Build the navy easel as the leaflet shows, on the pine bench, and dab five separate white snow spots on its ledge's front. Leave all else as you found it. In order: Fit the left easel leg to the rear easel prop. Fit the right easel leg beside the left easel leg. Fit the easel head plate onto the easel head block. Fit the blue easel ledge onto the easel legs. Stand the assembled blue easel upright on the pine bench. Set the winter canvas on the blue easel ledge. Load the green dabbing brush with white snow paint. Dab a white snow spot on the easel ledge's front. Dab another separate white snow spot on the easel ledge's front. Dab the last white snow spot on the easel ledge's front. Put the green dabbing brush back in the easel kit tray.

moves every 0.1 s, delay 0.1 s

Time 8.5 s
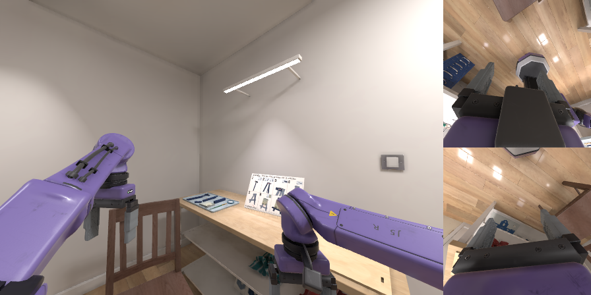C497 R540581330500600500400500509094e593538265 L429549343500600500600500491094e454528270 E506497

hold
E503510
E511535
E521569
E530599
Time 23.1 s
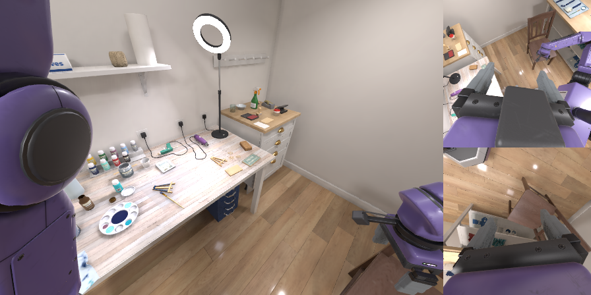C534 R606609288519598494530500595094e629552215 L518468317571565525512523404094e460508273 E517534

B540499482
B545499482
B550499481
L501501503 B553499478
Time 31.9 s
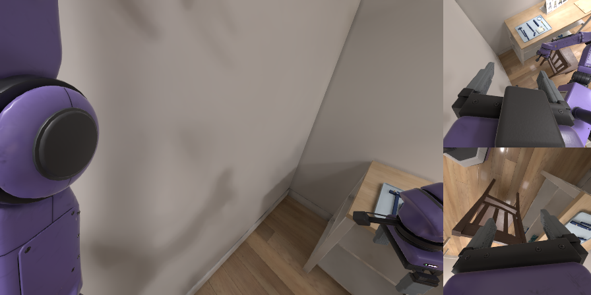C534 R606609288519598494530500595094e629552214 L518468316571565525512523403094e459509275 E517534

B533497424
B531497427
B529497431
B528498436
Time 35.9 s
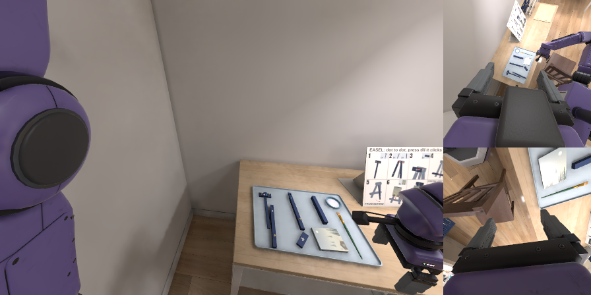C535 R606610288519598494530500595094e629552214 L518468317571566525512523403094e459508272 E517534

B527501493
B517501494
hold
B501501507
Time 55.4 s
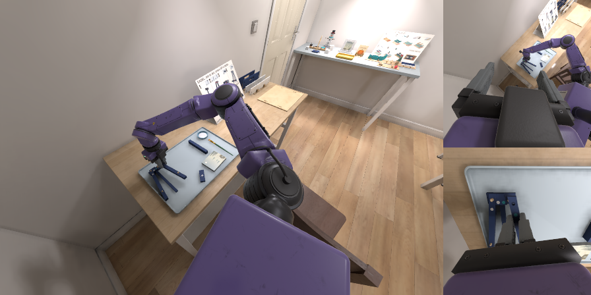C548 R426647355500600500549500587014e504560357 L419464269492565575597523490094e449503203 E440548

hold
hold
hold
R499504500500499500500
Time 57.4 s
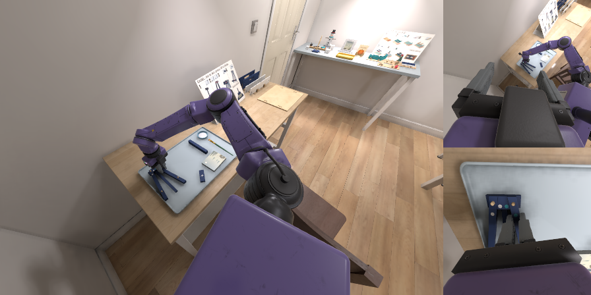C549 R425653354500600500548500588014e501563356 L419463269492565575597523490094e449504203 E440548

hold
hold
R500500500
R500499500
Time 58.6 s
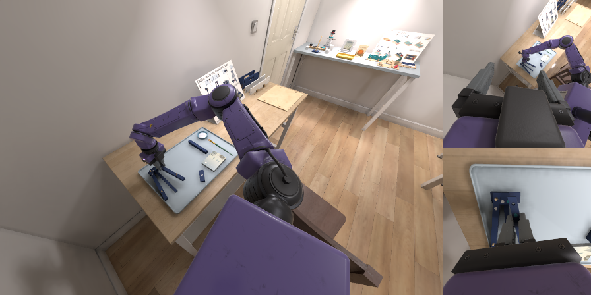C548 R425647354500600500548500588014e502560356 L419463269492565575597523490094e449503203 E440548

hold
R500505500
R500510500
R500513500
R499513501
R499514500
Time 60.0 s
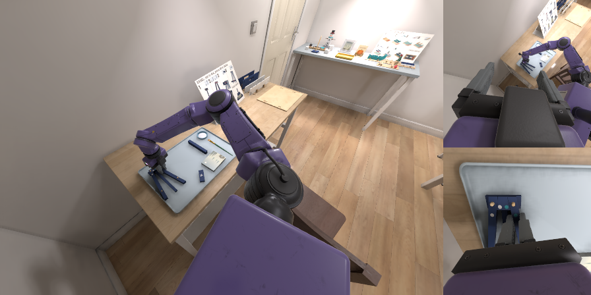C548 R424656355499600501548500588014e499565357 L419463269492565575597524490094e448504204 E440548

R501503500
R501497500
R501492500
R501491500
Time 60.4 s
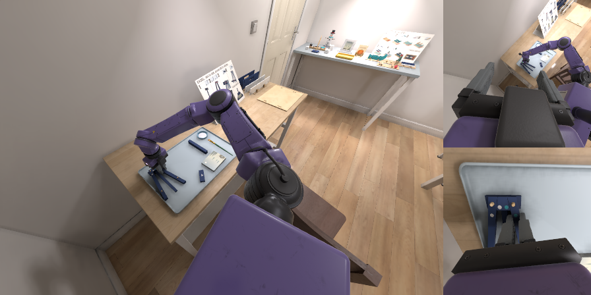C548 R425655354499600501548500588014e501564356 L419463269492565575597523490094e448504203 E440548

hold
hold
hold
hold
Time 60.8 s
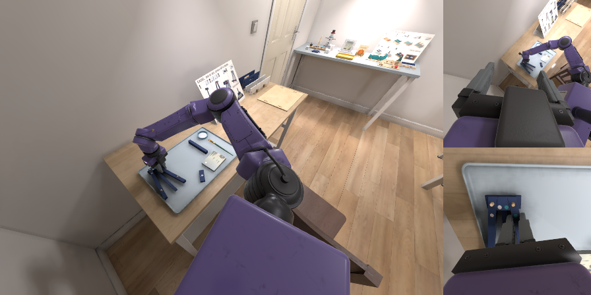C548 R425653354499600500548500588014e501563356 L419463269492565575597523490094e448504203 E440548

hold
R500504500
R500508499
R500508499
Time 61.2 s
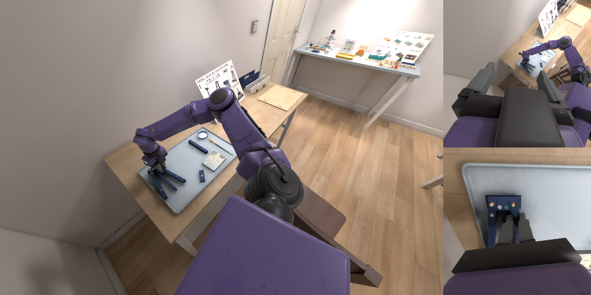C548 R425654354500600500548500588014e501564356 L419463269492565575597523490094e449503203 E440548

R500505500500500500510
R500502500500500500509
R500501500
hold
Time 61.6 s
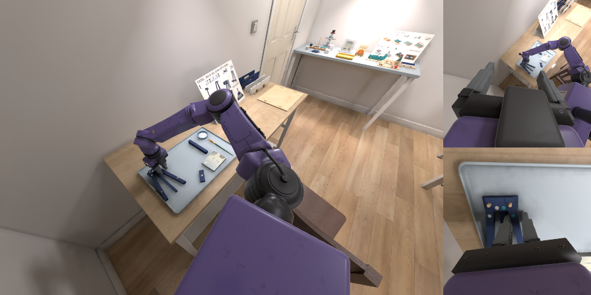C548 R425655354500600500548500588023e501564356 L419463269492565575597523490094e448504203 E440548

R501498500
R505482500500502500500
R512466499500505500521
R530466495500515500500
R551478492500525500500
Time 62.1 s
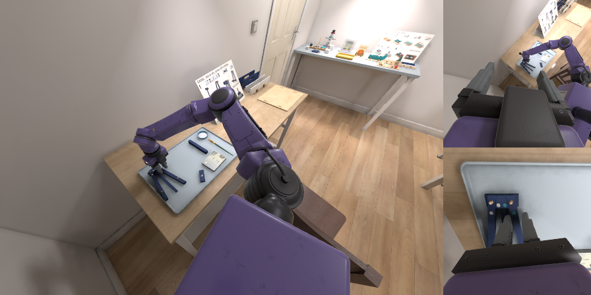C549 R427650354499600500550500586044e506560357 L419464269492565575597523490094e449503203 E440548

R567492489500533499500
R574499488499536499500
R576502488499537499500
R576503487499538499500
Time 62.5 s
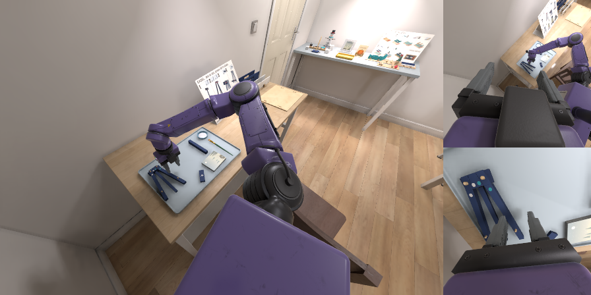C548 R447646351499600500576500565044e528561360 L419463269492565575597523490094e448503203 E440548

R576502486500538499500
R573502486500536500500
R553502489500526500500
R530501493
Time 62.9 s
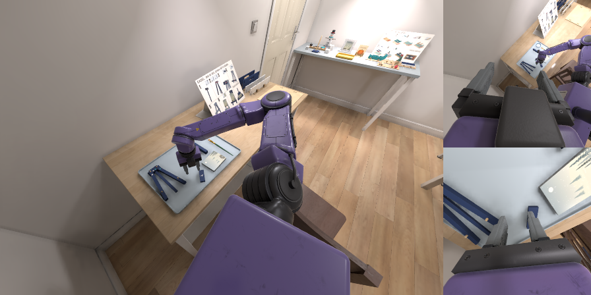C548 R470646348499600501595501530044e554571356 L419463269492565575597523490094e448504203 E440548

R512501497500507499500
hold
hold
hold
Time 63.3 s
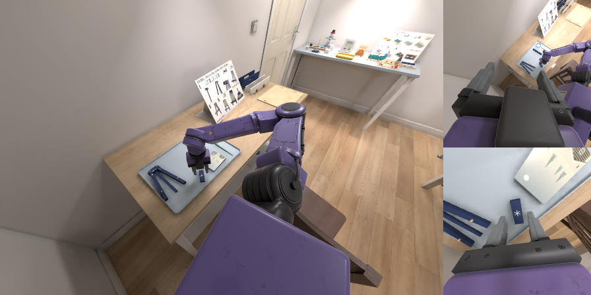C548 R475647347499600501598500522044e557574354 L419463269492565575597523490094e449503203 E440548

hold
hold
R500511499
R499522499
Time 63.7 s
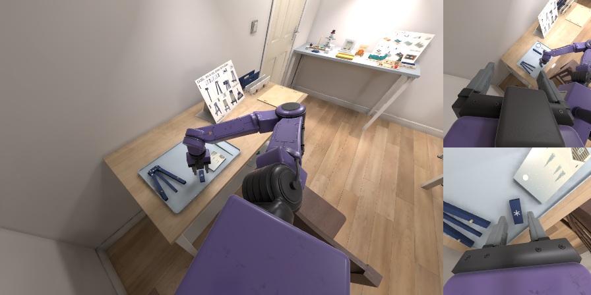C548 R475647347500600501598500521044e556574354 L419463269492565575597523490094e448504203 E440548

R500527499
R500525500
R500518500
R500511500
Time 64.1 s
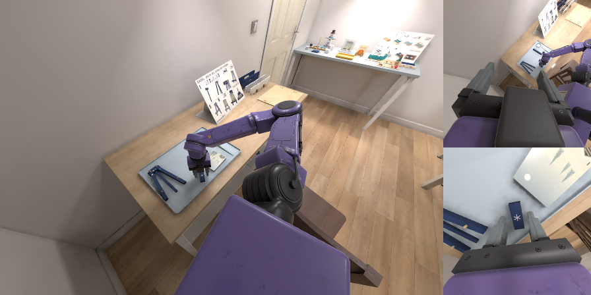C548 R475655347500600500598500521044e554572356 L419463269492565575597523490094e449503203 E440548

hold
R500502500499500500460
R500501500500500500460
R500501500500500500461
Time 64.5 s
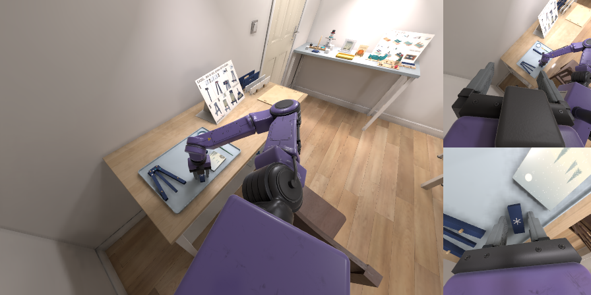C548 R475657347500600500598500521025e553572356 L419463269492565575597523490094e448504203 E440548

hold
R499497500500501500500
R496481500500502500500
R489464501500504500500
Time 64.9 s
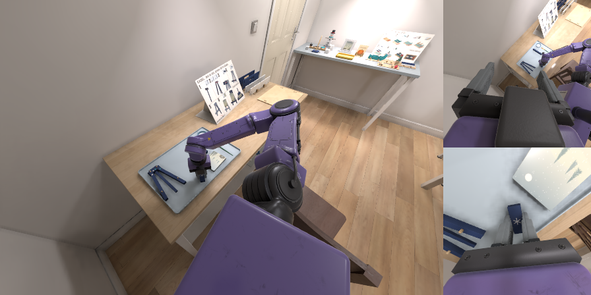C548 R475655347500600500598500521023e553572356 L419463269492565575597523490094e448504203 E440548

R471463504500512500500
R452473507500520500500e451473515
R436486509500527500500
R427494510500530500500
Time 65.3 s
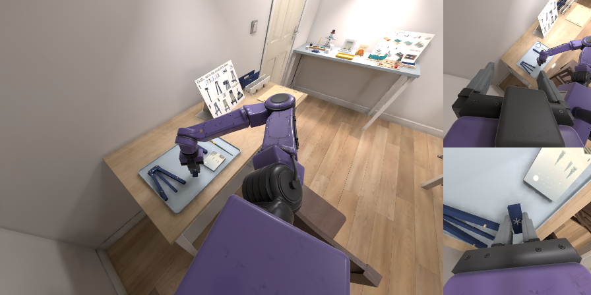C548 R463646349500600501600500503023e541565359 L419463269492565575597524490094e448504203 E440548

R424498509500532501500
R423499509500532501500
R423499509500533502500
R423501509500533502500
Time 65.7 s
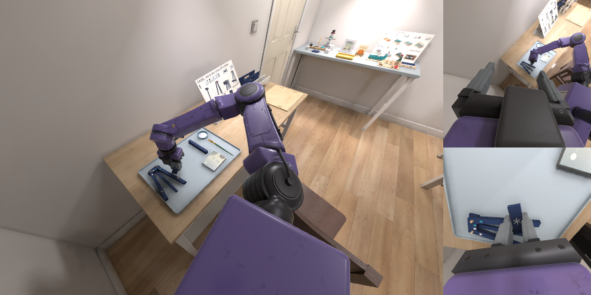C548 R439645352501600500595499469023e517560360 L419463269492565575597523490094e448504203 E440548

R423504509500532501500
R427507509500530501500
R447506506500522501500
R470504504
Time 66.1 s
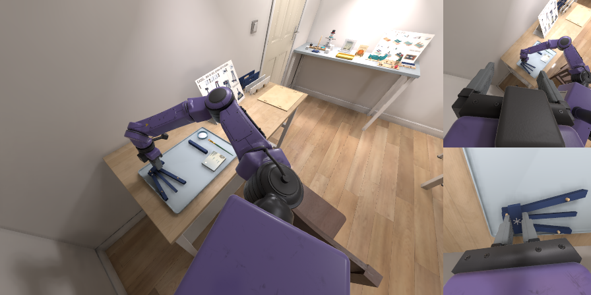C548 R417647354501600500580499440023e496563354 L419463269492565575597523490094e449504203 E440548

hold
hold
hold
R499500500
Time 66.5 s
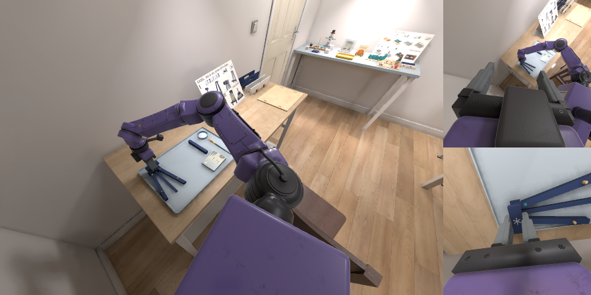C548 R414647355500600500577500436023e493564353 L419463269492565575597523490094e448504203 E440548

hold
R499501499
R500505498
R500510497
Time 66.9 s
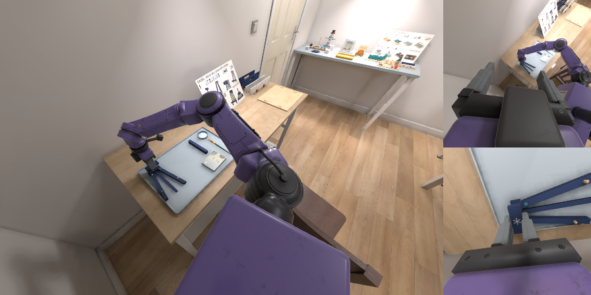C548 R414648355500600500577500436023e493564353 L419463269492565575597523490094e448504203 E440548

R499513498501500500500
R499514499
R499513499
R500513500
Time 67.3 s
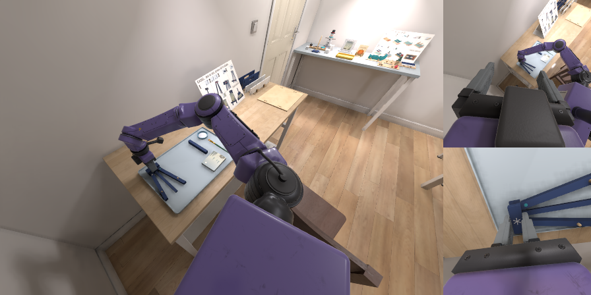C548 R414652354500600501577500436023e492566352 L419463269492565575597523490094e448504203 E440548

R500513500
R501515500
R501516500
R501514500
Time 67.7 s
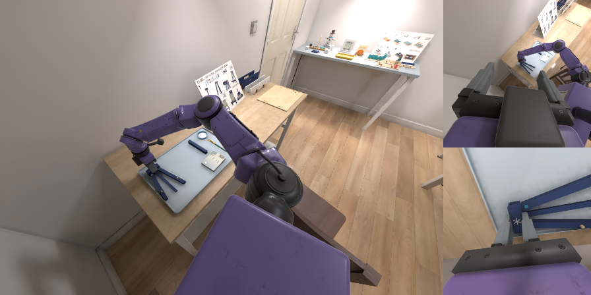C548 R413653355499600501577501436023e490567353 L419463269492565575597524490094e447504204 E440548

R501509500
R501503500
R501498500
R501494500
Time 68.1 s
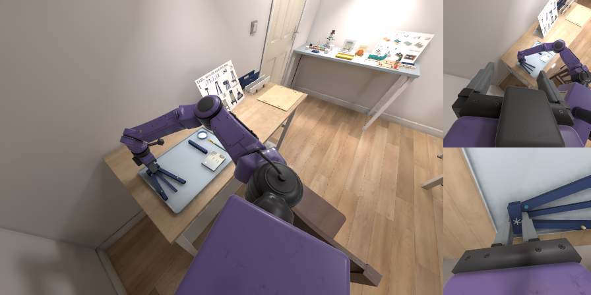C548 R413653354500600501577501436023e491567352 L419463269492565575597523490094e448504203 E440548

R501493500
hold
hold
hold
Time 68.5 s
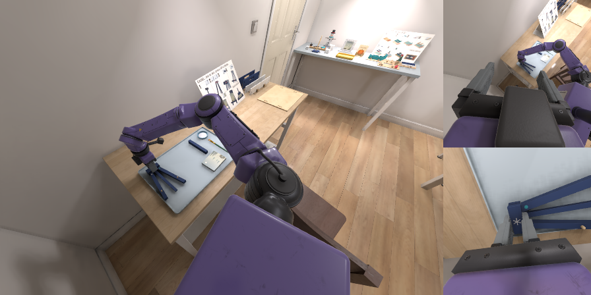C548 R414651354500600501577500436023e492566352 L419463269492565575597523490094e448504203 E440548

hold
hold
R500503500
R500506500
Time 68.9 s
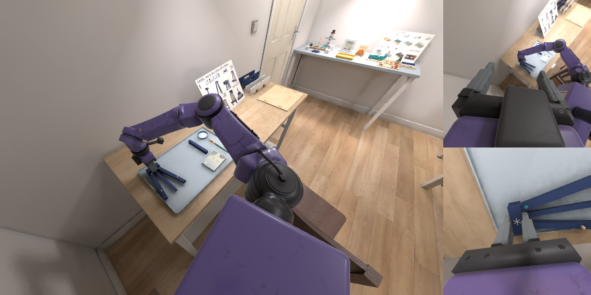C549 R414651354500600501577500436023e492566352 L419463269492565575597523490094e448504203 E440548

hold
R500504500500500500510
R500502500500500500509
hold
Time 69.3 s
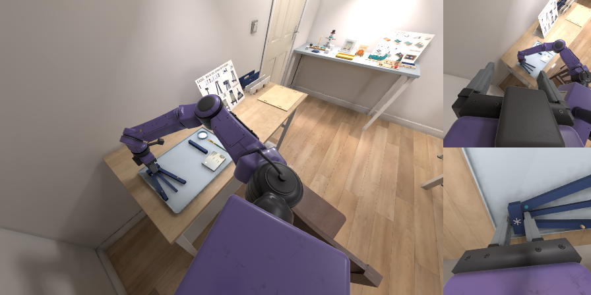C548 R414653354500600501577500436032e492567352 L419463269492565575597523490094e448504203 E440548

hold
R500497500
R502482501500499500500
R506467505500496500504
R519467515500483500500
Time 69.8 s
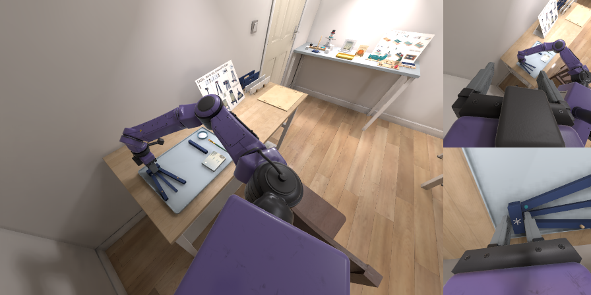C548 R414651354500600501578500437032e493565353 L419463269492565575597523490094e448504203 E440548

R534478525499470500500
R546491534499459500500
R551498539499454500500
R553500540500452500500
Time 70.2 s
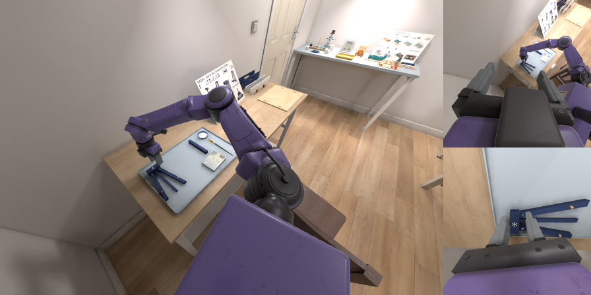C548 R424643362499600500593501464036e505561358 L419463269492565575597523490094e448504203 E440548

R554502540500452499500
R553501540500452499500
R553502540500451499500
R554502540500451499500
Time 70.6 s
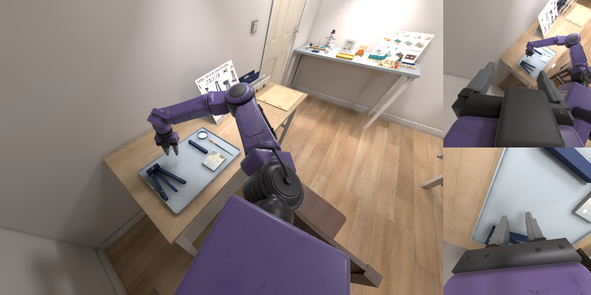C548 R440644375500600500599500515036e520561360 L419463269492565575597523490094e448504203 E440548

R554502541500451500500
R554502541500451500500
R551502538500454500500
R538502528500466499500
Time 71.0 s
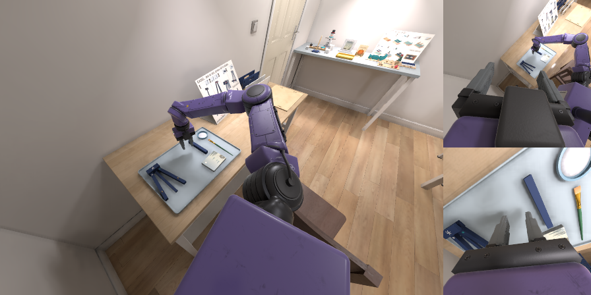C549 R457644388499600500577501564036e534563360 L419463269492565575597523490094e448504203 E440548

hold
hold
hold
R500500500501499500500
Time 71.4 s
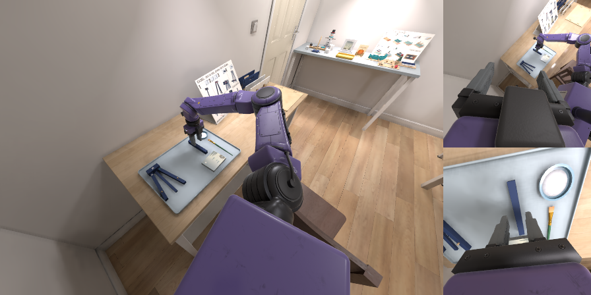C548 R464645394500600500561500579036e537564360 L419463269492565575597523490094e448504203 E440548

hold
hold
R500500500500500500500
R500502500
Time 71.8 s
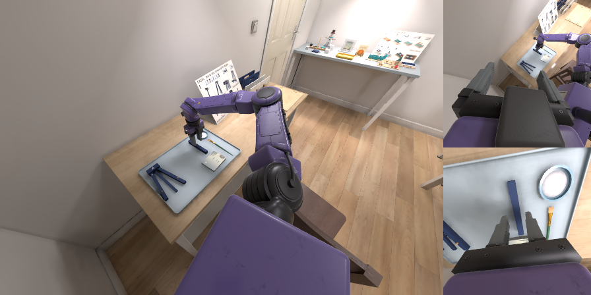C548 R465645394500600500560500580036e537564360 L419463269492565575597523490094e448504203 E440548

R500511500
R499521499500501500500
R499526499
R499525499
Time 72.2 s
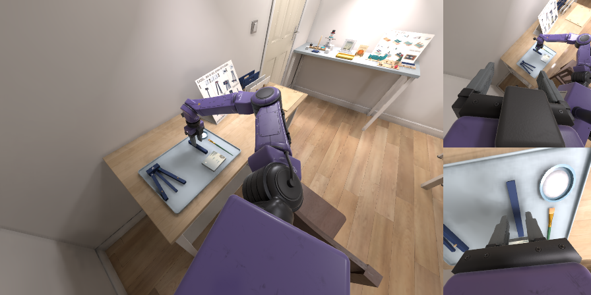C548 R464648394500600500561500580036e535565360 L419463269492565575597523490094e448504203 E440548

R500518500
R500511500
hold
R500502500500500500464
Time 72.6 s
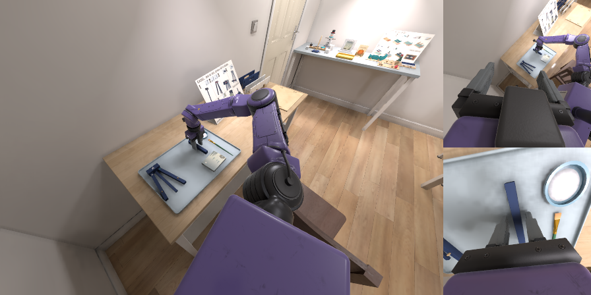C548 R464654394500600500561500579036e534566361 L419463269492565575597523490094e448504203 E440548

hold
hold
hold
R500497499
R499481497
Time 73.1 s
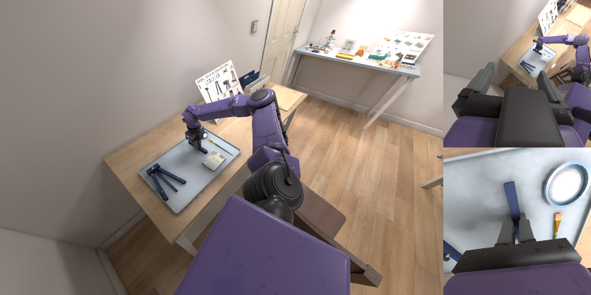C548 R464655394500600500561500579015e534566361 L419463269492565575597523490094e448504203 E440548

R497465492500497500500
R491463478500485500500
R485472462500471500500
R479484448500460500500
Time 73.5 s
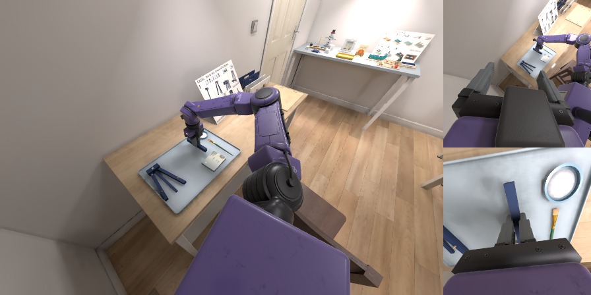C549 R463646390500600500555500584015e537563360 L419463269492565575597523490094e448504203 E440548

R476493440500455500500
R474497437499454500500
R474499436499453500500
R474499436499453500500
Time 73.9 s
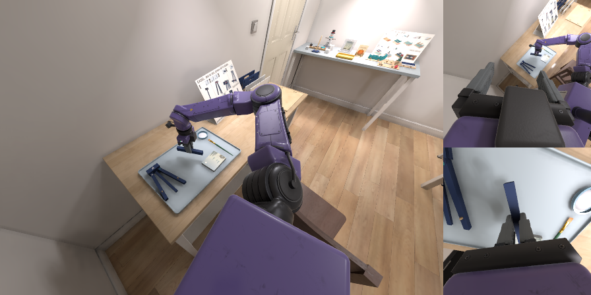C548 R456643372500600500510500600015e533560360 L419463269492565575597523490094e448504203 E440548

R474500435500453500500e473492500
R475500435500453500500 Le501500500
R475502435499453500500
R474504436499453500500
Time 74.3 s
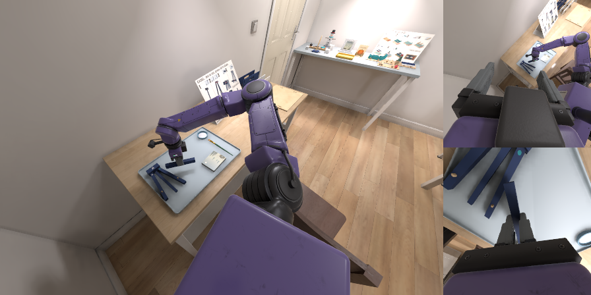C548 R448643352500600501459499591015e524557360 L419463269492565575597523490094e448504203 E440548

R476507439499456500500
R482507455499468500500
hold
hold
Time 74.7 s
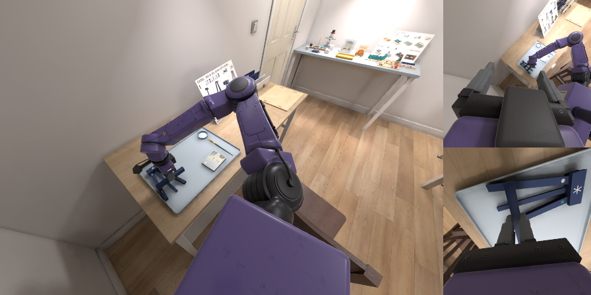C548 R441645336501600500426500567015e514555359 L419463269492565575597523490094e448504203 E440548

R499500497
hold
hold
R499504500501499500500
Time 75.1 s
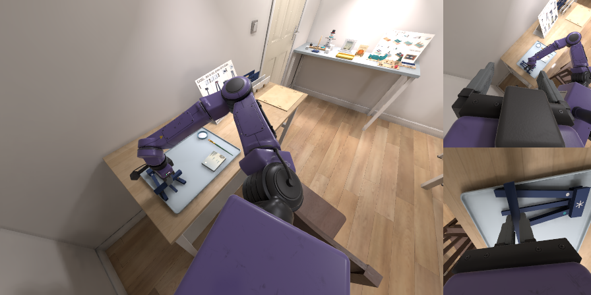C549 R440645333500600499422501563015e512555358 L419463269492565575597523490094e448504203 E440548

R499508501
R499511501
R500513501
R500513500500500501500
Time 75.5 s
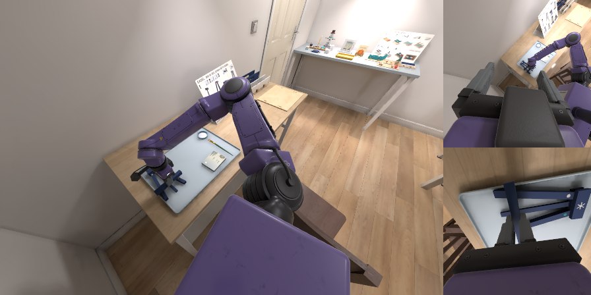C548 R440647333500600500422500562015e511556358 L419463269492565575597523490094e448504203 E440548

R500514500
R500514500
R500514500
R501514500
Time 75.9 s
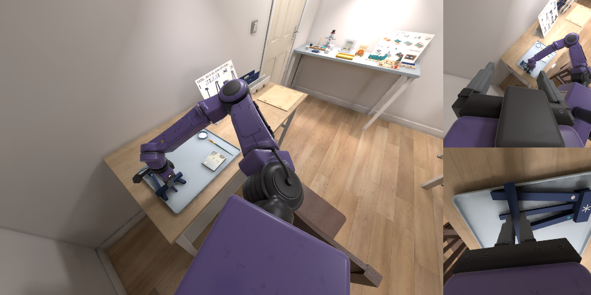C548 R439651333499600500422499562015e510558359 L419463269492565575597523490094e448504203 E440548

R501513500
R501508500
R501501500
R501496500
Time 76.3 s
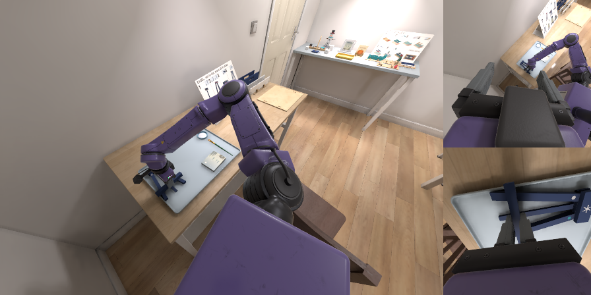C548 R439651333499600501422499562015e510558359 L419463269492565575597523490094e448504203 E440548

R501491500
R501490500
hold
hold
